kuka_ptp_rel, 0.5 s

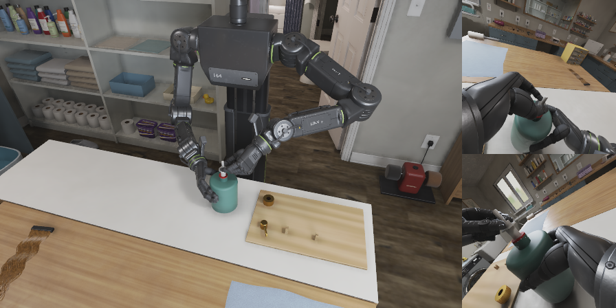R joints 10 7 -32 96 42 -25 50, 514 84 78, 11 96 -24, 99 -11 0, 81, tips 13 -9 104, 17 92 103, 3 89 105, -10 89 102, -24 85 87. L joints 56 60 -74 118 42 -28 103, 514 91 164, 6 -83 -55, -99 -11 7, 2, tips 13 -29 104, 13 -50 105, 5 -38 52, -9 -36 47, -18 -35 42. Torso joints 781. Base. Camera 1162 325 755, -75 -24 -62, -30 95 -1

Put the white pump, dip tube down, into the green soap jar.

R: PTP_REL {A1 -0.06, A2 -0.08, A3 0.13, A4 0.27, A5 -0.23, A6 -0.27, A7 0.15}
R: GRIP(72.1)
L: PTP_REL {A1 0.18, A2 -0.37, A3 -1.97, A4 -0.88, A5 -2.53, A6 1.10, A7 1.70}
L: GRIP(0.5)
L: SET_thumb({thumb_x 0.9, thumb_y -1.1, thumb_z -0.4})
SET_torso({t1 -1.2})
